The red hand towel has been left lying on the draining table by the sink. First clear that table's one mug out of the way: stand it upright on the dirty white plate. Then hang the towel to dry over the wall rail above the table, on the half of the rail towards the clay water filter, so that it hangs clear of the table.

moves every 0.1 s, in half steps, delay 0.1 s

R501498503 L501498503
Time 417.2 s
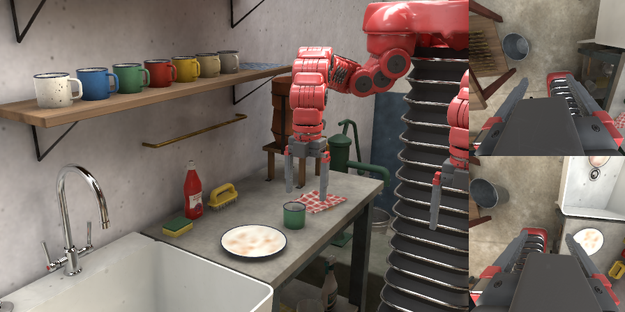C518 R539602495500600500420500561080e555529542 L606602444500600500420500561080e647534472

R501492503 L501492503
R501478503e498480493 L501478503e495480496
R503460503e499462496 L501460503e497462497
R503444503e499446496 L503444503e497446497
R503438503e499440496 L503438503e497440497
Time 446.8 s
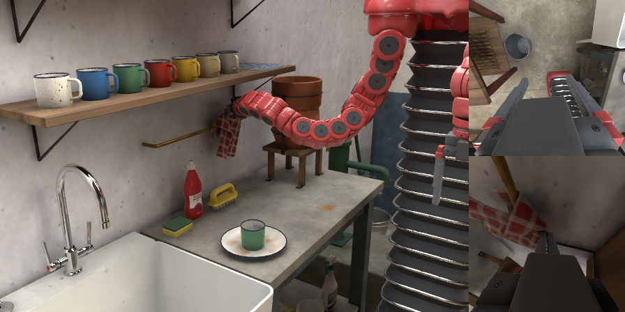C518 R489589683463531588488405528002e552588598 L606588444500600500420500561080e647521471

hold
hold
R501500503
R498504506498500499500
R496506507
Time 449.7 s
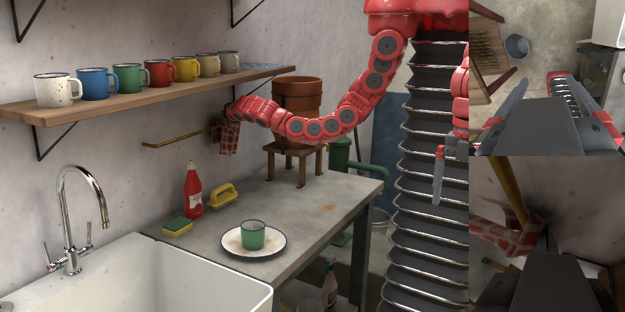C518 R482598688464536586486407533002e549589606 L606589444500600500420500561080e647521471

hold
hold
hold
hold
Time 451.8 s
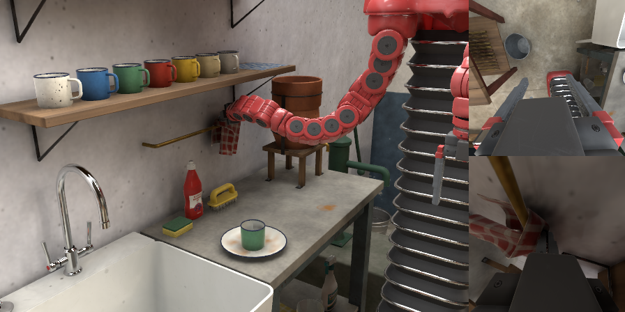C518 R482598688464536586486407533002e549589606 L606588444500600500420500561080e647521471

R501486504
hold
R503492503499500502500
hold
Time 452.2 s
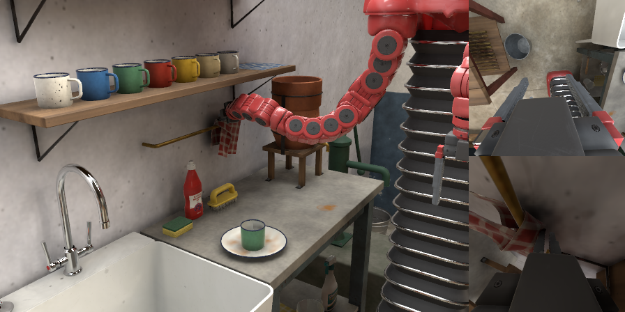C518 R482596688464536586486407533016e548588607 L606588444500600500420500561080e647521471

hold
hold
hold
hold
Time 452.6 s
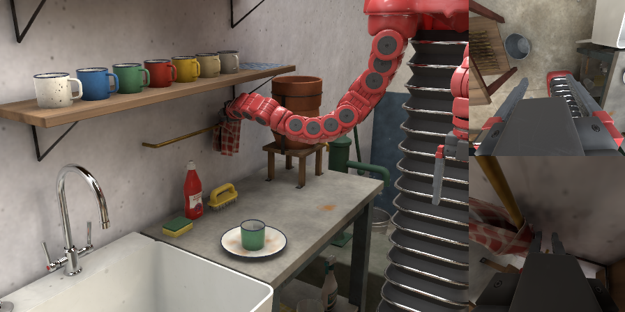C518 R482596689464535586487406533020e548588607 L606589444500600500420500561080e647521471

hold
hold
hold
hold
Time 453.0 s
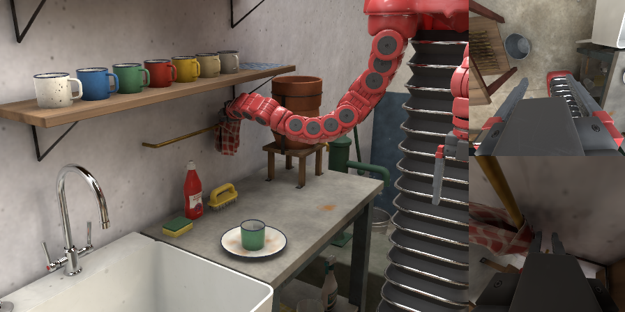C518 R482596689464535586487406533020e548588607 L606588444500600500420500561080e647521471

hold
hold
hold
hold
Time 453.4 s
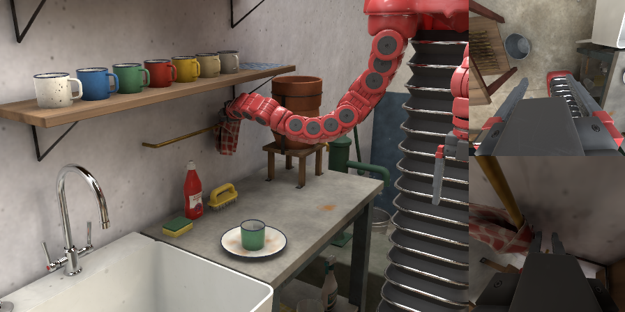C518 R482596689464535586487406533020e548588607 L606588444500600500420500561080e647521471

hold
hold
hold
hold
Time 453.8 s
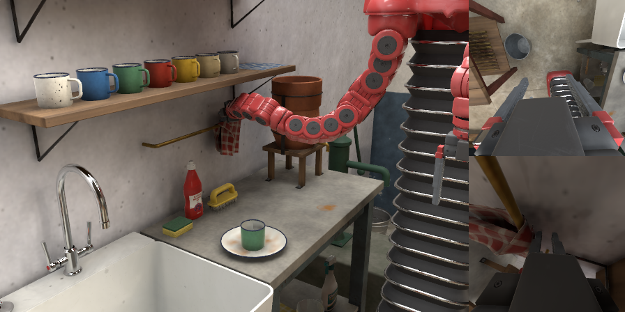C518 R482596689464535586487406533020e548588607 L606588444500600500420500561080e647521471

hold
hold
hold
hold
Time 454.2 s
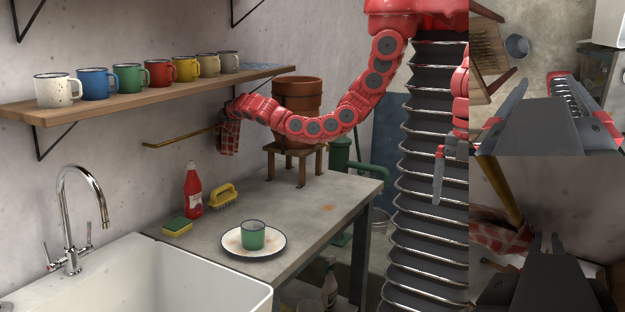C518 R482596689464535586487406533020e548588607 L606588444500600500420500561080e647521471

hold
hold
hold
hold
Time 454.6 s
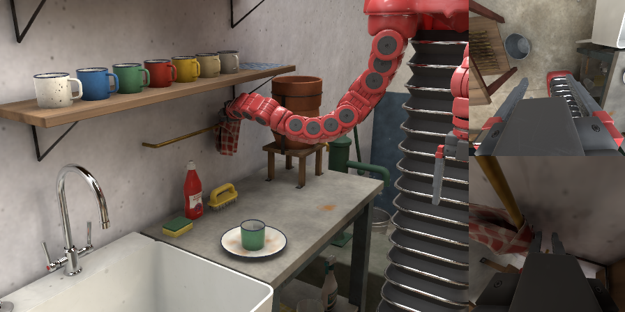C518 R482596689464535586487406533020e548588607 L606588444500600500420500561080e647521471

hold
hold
R502486501502500501500
R504470499504500501505
R512456487508500502500
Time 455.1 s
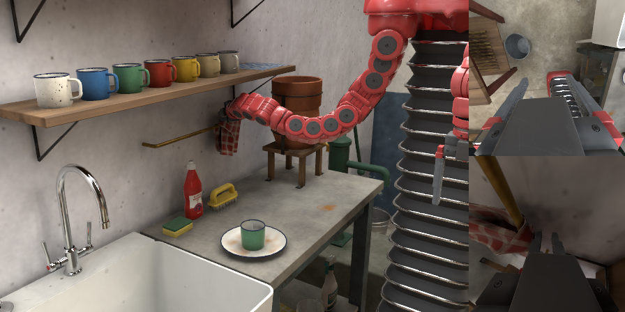C518 R482596689464535586487406533021e548588607 L606588444500600500420500561080e647521471

R524452470509500505515
R543460444
R556466423505500504513
R565476407506500502500e551512405
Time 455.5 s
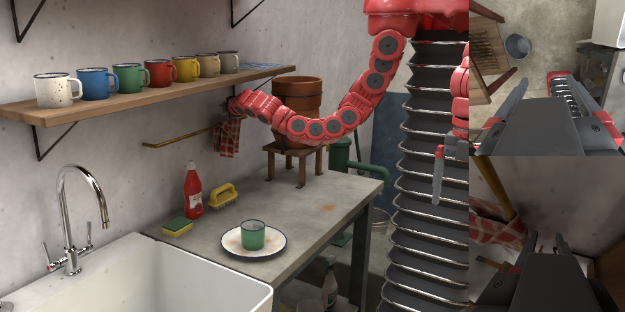C518 R485589684463531587488405529038e550587601 L606588444500600500420500561080e647521471

R568480402508502502513e560516401
R572488399508502502500
R571486401510502503511
R568488404510502503500
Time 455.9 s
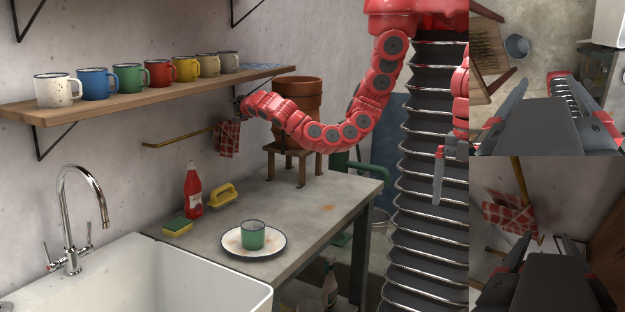C518 R496586668462528588489404526064e560590585 L606589444500600500420500561080e647521471

R564490411510502503505
R551490426508502502500
R540492445506502502500e541512463
R522494469
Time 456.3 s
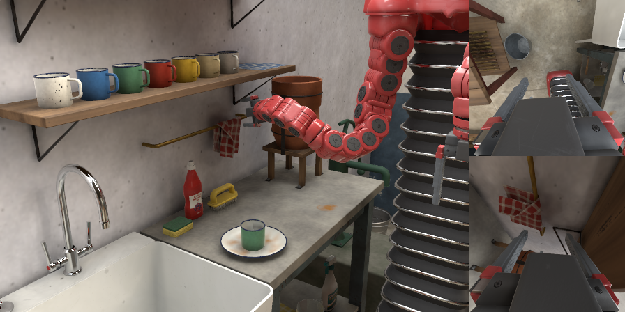C518 R506584653461523589491403521080e572594574 L606589444500600500420500561080e647521471

R511498485502502501500
hold
R502498501
hold
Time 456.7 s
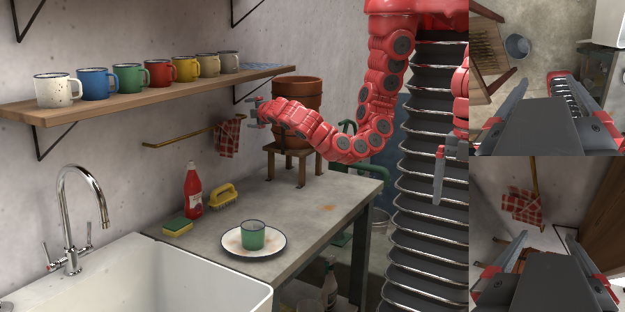C518 R509584648462521590492402520080e575595572 L606589444500600500420500561080e647521471

hold
hold
hold
R501500503
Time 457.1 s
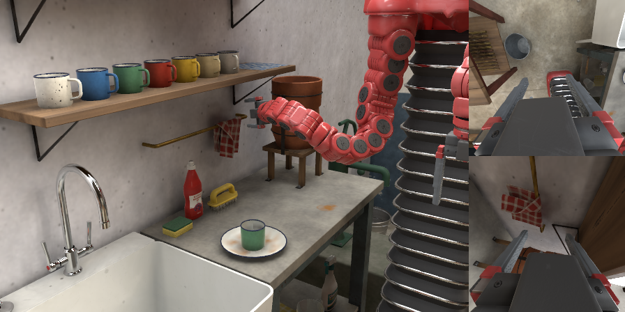C518 R509584648462521590492402519080e575595572 L606589444500600500420500561080e647521471

hold
hold
hold
hold
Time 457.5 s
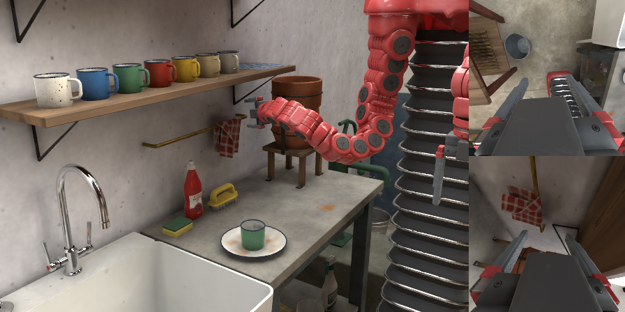C518 R509584648462521590492402519080e575595572 L606589444500600500420500561080e647521471

done
